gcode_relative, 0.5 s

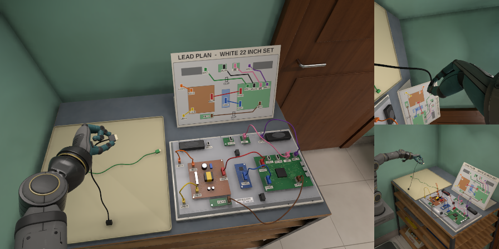R 575 47 1138, 44 -52 -73, 90 30 32, 6, tips 13 26 104, 13 51 105, 5 38 53. Base. Camera 258 -111 1601, 58 -7 -81, -12 -99 0

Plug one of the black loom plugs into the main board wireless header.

G91 G1 X-46.3 Y-6.1 Z16.6 A13.3 B13.7 C0.1 S0.0
